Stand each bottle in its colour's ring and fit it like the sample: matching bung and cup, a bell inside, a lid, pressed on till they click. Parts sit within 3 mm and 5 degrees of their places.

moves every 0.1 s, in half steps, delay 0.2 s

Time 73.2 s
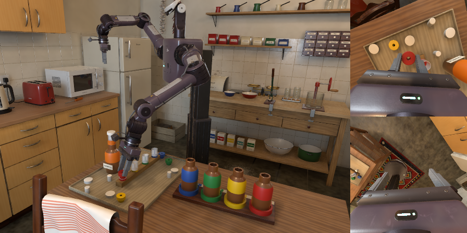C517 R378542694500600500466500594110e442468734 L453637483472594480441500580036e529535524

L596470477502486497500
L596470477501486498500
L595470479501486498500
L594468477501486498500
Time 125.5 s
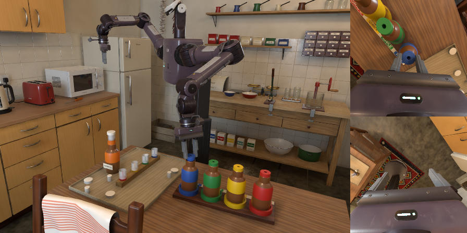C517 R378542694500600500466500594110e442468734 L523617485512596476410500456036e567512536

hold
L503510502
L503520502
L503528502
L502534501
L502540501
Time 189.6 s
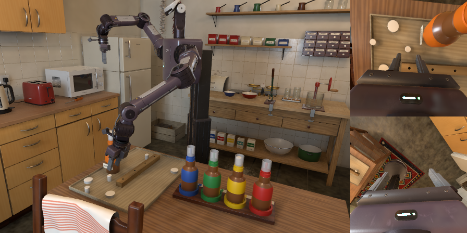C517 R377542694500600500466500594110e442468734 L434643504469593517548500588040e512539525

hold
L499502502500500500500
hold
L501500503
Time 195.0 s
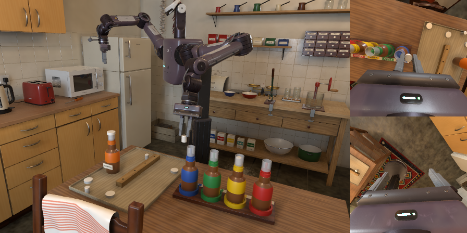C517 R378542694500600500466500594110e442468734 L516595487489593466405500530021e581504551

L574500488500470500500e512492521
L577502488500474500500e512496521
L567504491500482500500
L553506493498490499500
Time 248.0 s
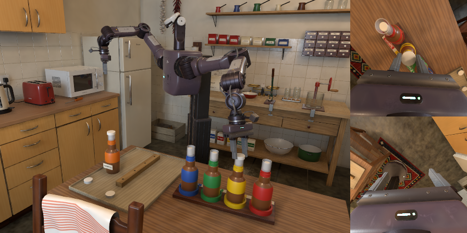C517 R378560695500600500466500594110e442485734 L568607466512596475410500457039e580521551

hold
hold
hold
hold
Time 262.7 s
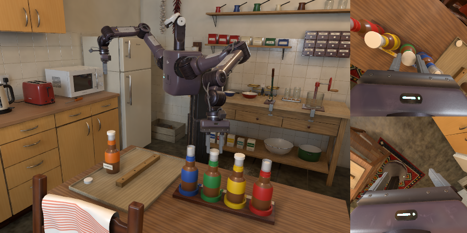C517 R378560695500600500466500594110e442485733 L545607475502596472400500495039e579514553

hold
hold
hold
L503520502
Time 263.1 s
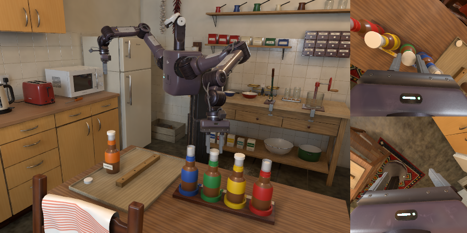C517 R378560695500600500466500594110e442485733 L545607475502596472400500495039e579514553

L503506502506500502518
L502502501504500501500
hold
hold
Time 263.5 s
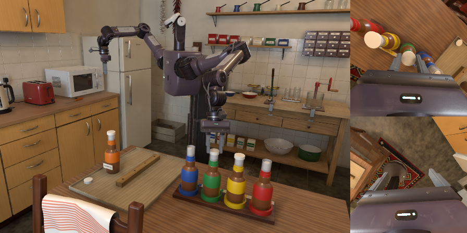C517 R378559694500600500466500594110e442486733 L545607475501596473400500495039e579513553

hold
hold
L502500504
L502494504
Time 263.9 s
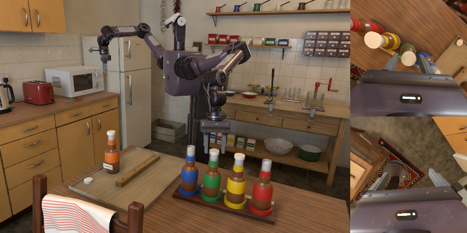C517 R378559694500600500466500594110e442485734 L545607475501597474400500495057e579513553

L501484503
L494472505
L483464510502502501500
L463472515507504500500e491500489
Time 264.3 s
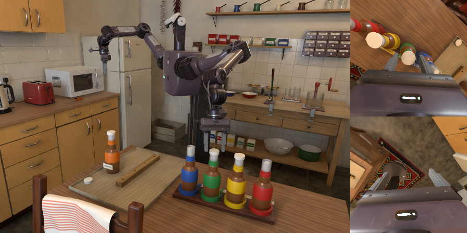C517 R378559694500600500466500594110e442485734 L545603475501597474400500495057e579512554

L445484523514506500500
L429492529520508499500
L422496531523510499500e450488456
L425498531522510500500e444474461
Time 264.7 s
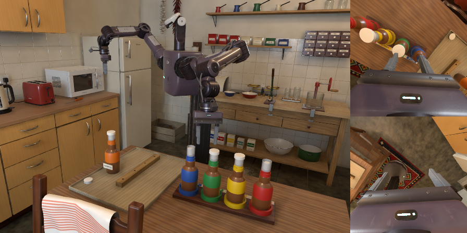C517 R378559694500600500466500594110e442485734 L533598479500599484400500500057e575512549

L436500529519508501500e447474468
L451500525513506499500e456482476
L463498518508506498500e465486483
L475498512504502501500e475488490
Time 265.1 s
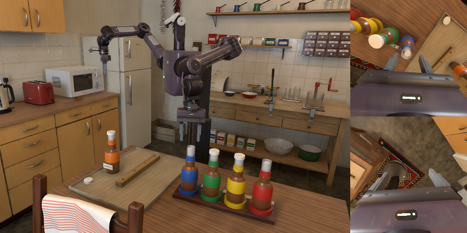C517 R378559694500600500466500594110e442485734 L519598484500600497400500505057e566508543

L485500507502500501500e485490497
L494502505e491494499
hold
hold
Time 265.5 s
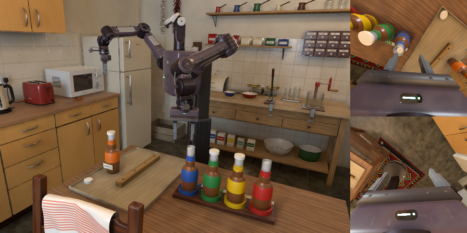C517 R378559694500600500466500594110e442485734 L514598486500600500400500507057e560506541

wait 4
L502506504
L501514503
L502526501
L502534501
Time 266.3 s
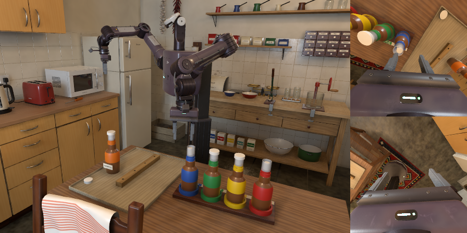C517 R378559694500600500466500594110e442485734 L514598486500600500400500507057e560506540

L502528501
L502520501
L502514504
L502512504
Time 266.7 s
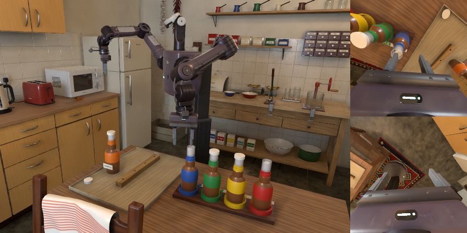C517 R378559694500600500466500594110e442485734 L514604486500600500400500507057e559508539

L501510503
L501508503
L501506503
hold
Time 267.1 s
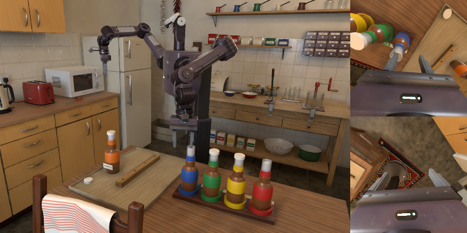C517 R378559694500600500466500594110e442485734 L514607486500600500400500507057e559509538

hold
hold
hold
hold
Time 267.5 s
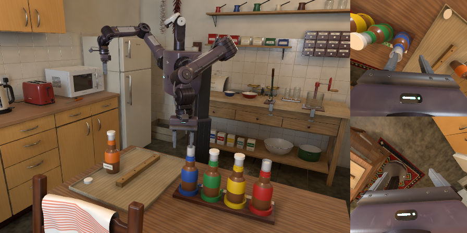C517 R378559694500600500466500594110e442485734 L514607486500600500400500507057e559509538

L503504502
hold
L504504501
L506504502
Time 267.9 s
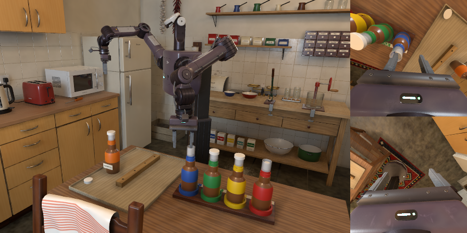C517 R378559694500600500466500594110e442485734 L514607486500600500400500507057e559509538

L506502502
L506502502
hold
hold
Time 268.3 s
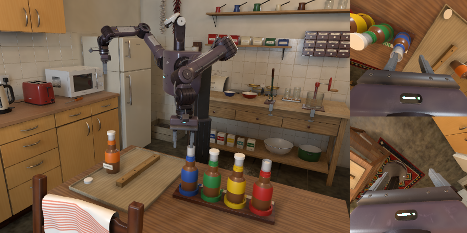C517 R378559694500600500466500594110e442485734 L514607486500600500400500507057e559509538

hold
L502500504
hold
L501498503
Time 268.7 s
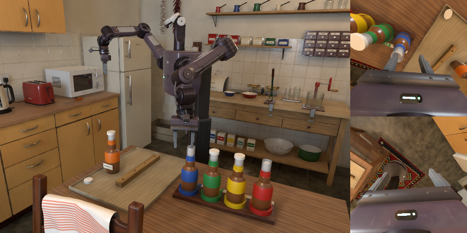C517 R378559694500600500466500594110e442485734 L514607486500600500400500507057e560508538

L502492501
L502486501
L501482503
L502480504
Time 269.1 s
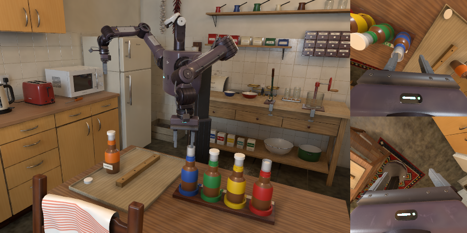C517 R378559694500600500466500594110e442485734 L515605486500600500400500507057e560508539

L502472504
L501466503
L501472503
L502482504
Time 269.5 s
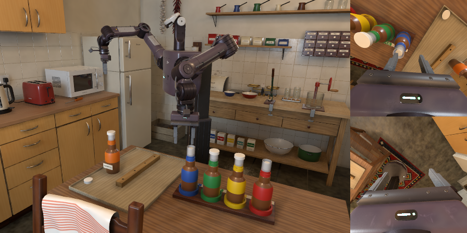C517 R378559694500600500466500594110e442485734 L514600486500600500400500507057e560505540

L503492502
L502498501
hold
hold
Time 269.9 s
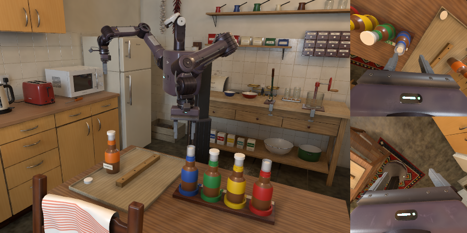C517 R378559694500600500466500594110e442485734 L515596486500600500400500507057e560504541

hold
L492504504
L481510506499502502500
L464520509497510501500
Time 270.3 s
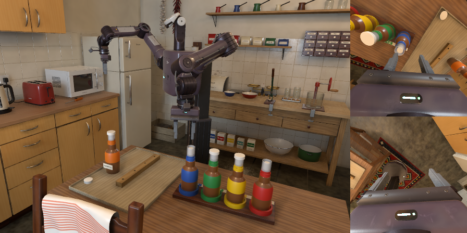C517 R378559694500600500466500594110e442485734 L514596486500600500400500507057e560505541

L450526509493518500500
L443530509489526502500
L440530509488532504500
L439530511488532504500
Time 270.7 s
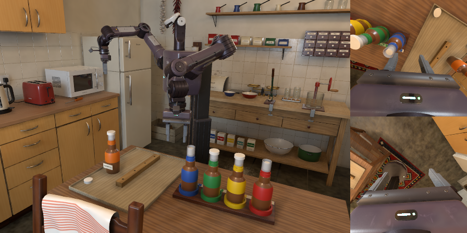C517 R378559694500600500466500594110e442485734 L505601487500600496401500517057e558507538

L439532511487532505500
L439532511488532506500
L439530511488532506500
L437530510488532506500
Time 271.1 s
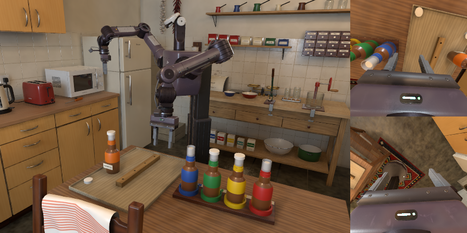C517 R378559694500600500466500594110e442485734 L491608489495599488409500541057e554512534

L436530512490532508500
L437530510489532509500
L436530512490530510500
L432534514492528509500
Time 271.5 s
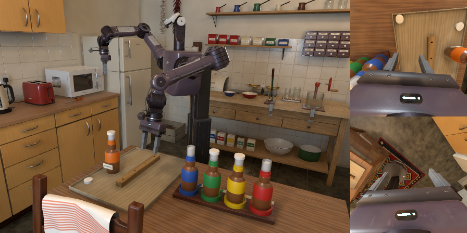C517 R378559694500600500466500594110e442485734 L474616490484597481424500565057e550521529

L425536514493524507500
L422538514497522505500
L424540515498522503500e454626492
L428538516499526502500
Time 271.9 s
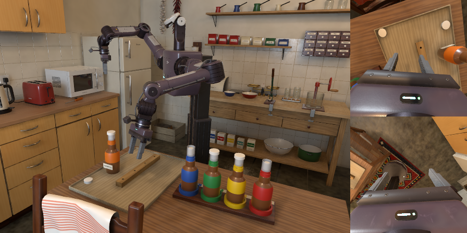C517 R378559694500600500466500594110e442485734 L460622493476595480437500577057e546533526

L431532518499532502500
L433532519498536503500
L434532518498536503500
L434532515498534503500
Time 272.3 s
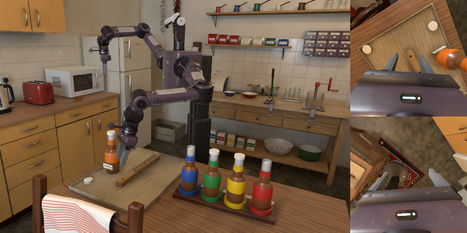C517 R378559694500600500466500594110e442485734 L442632496471595487459500591057e533559526

L434532515498534503500
L435532516498534503500
L435532516499534502500
L435532516501534503500
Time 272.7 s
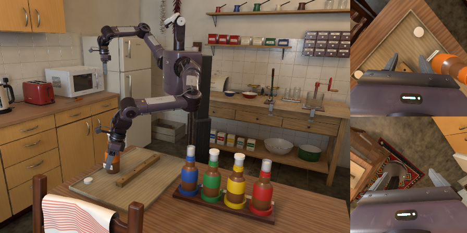C517 R378559694500600500466500594110e442485734 L426639499466594494484500599057e519568528

L438530515499532504500
L448528512499524502500
L456522511499516502500
L471514507
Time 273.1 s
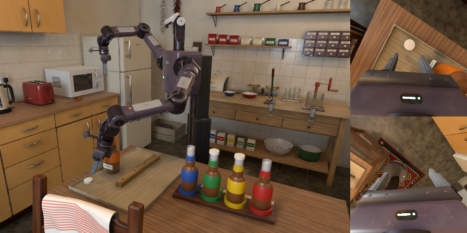C517 R378559694500600500466500594110e442485734 L412646502465594503507500600057e503570532

L487508505
L496504502
L499502502
hold
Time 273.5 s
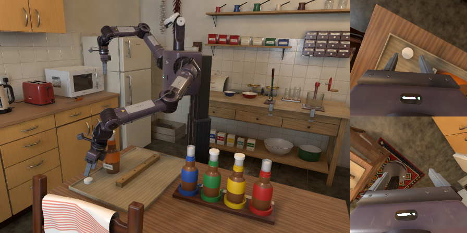C517 R378559694500600500466500594110e442485734 L408648503464593504511500599057e497570534

hold
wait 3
L504498501
hold
hold
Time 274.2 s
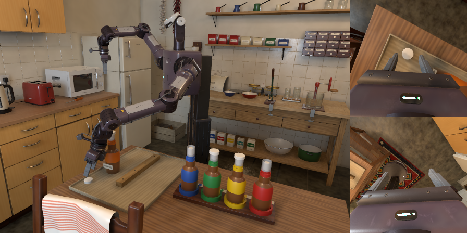C517 R378559694500600500466500594110e442485734 L407648502464593504510500599057e497570534

hold
L499510502
L494522501
L492534502
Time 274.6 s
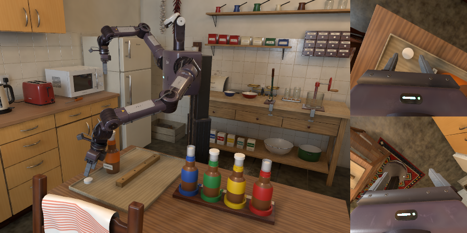C517 R378559694500600500466500594110e442485734 L408648502464593504510500599057e497570534

L492544502
L494538501
L499526502500500500473
L503514502
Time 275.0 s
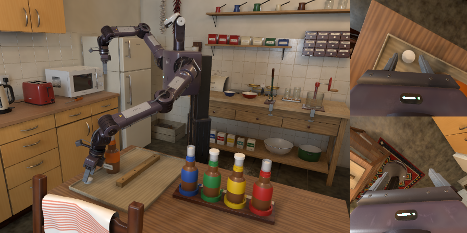C517 R378559694500600500466500594110e442485734 L405657502464593504511500599057e490571538

L503506502
L503502502
hold
hold
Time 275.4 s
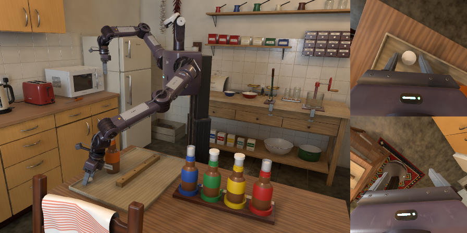C517 R378559694500600500466500594110e442485734 L405659502464593504511500599050e488571539

hold
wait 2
L503490502
L505478503
L513458499
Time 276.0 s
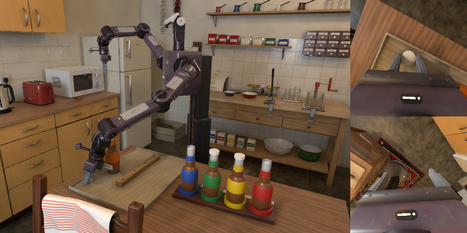C517 R378559694500600500466500594110e442485734 L405659502464593504511500599039e488571540

L527444497500498500500
L548438490500492500500
L567440484501482503500
L571448481501474503500
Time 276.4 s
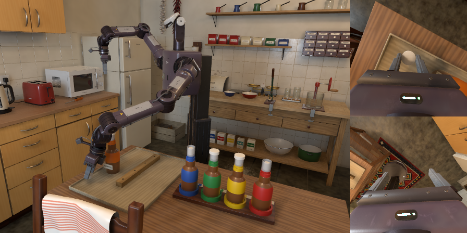C517 R378559694500600500466500594110e442485734 L409649501464593503509500600039e501570533

L565454484501470503500
L559458485501466503500
L559460485501466503500
L559460485501466503500e557476491
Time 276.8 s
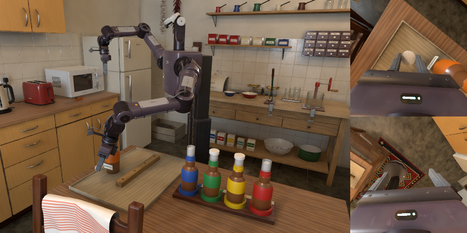C517 R378559694500600500466500594110e442485734 L422638497463593496491500600039e517567528

L560460483501464503500
L560462483499464502500
L561462486499466502500
L562464487499466502500
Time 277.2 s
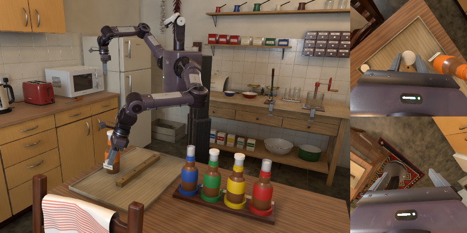C517 R378559694500600500466500594110e442485734 L435629493463592486465500594039e532561526

L564466488499466502500
L565466491499464502500
L565468494499464502500
L566470497499466502500
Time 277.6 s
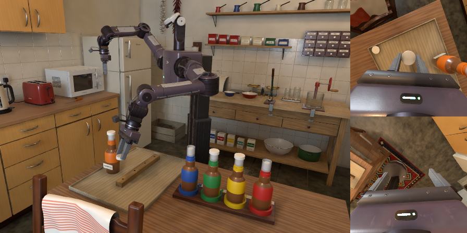C517 R378559694500600500466500594110e442485734 L451620489468591474438500579039e545538525

L567472498499466502500
L570474497498466503500
L570474500498464503500
L571476503497464501500
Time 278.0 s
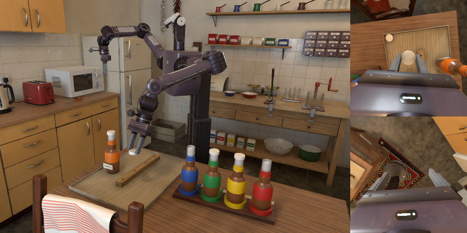C517 R378559694500600500466500594110e442485734 L463614488474590466422500562039e548521528

L571478503498466499500
L571480503497466501500
L571482506497466501500
L574482510497466501500
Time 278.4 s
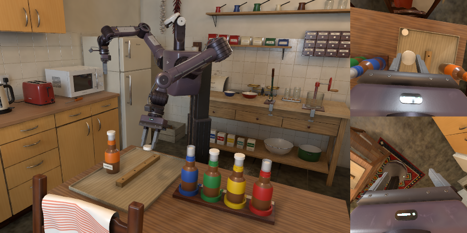C517 R378559694500600500466500594110e442485734 L481608488484589458407500536039e554506536

L575484511497464501500
L574486513498464499500
L576486514498466499500
L579486513498470499500
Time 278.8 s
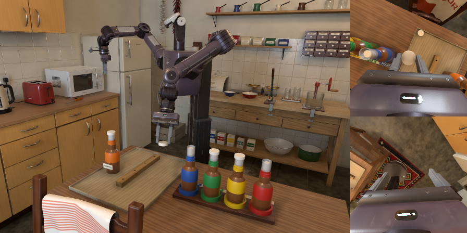C517 R378559694500600500466500594110e442485734 L495604490494588454401499513039e558501542

L582486515498476499500
L570488515498484499500
L555490512500490500500
L536494508500496500500e522496525
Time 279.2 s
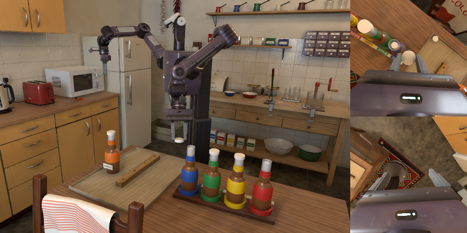C517 R378559694500600500466500594110e442485734 L512601493505588452401500489039e563495550

L521498505e521506515
L510500502
hold
hold
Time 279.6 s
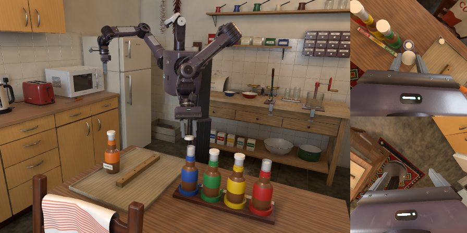C517 R378559694500600500466500594110e442485734 L521599495507588452401500485039e568493556

hold
hold
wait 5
L503504495
L503508485
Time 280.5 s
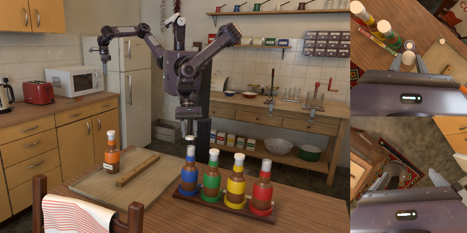C517 R378559694500600500466500594110e442485734 L521599495507588452401500485039e568493556

L504514473
L507518466
L505516472
L504510481
